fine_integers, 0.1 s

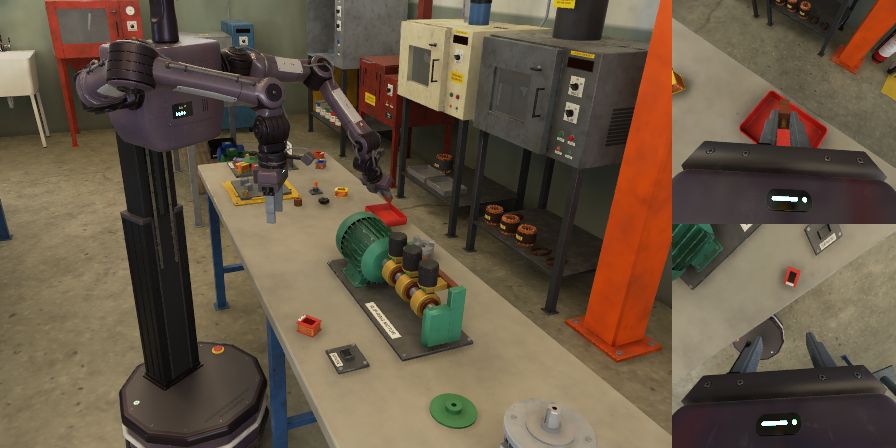R 496 -65 312, 0 0 -100, 48 -88 0, 62. L 362 672 103, 0 68 -73, 100 0 0, 15. Base. Camera 1351 -970 850, -54 73 -42, 80 60 1
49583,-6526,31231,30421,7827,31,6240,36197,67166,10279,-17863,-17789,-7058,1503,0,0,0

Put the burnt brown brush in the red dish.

49630,-6532,31208,30418,7827,17,6240,36877,66779,8442,-17853,-17794,-7068,781,-1,-3,0
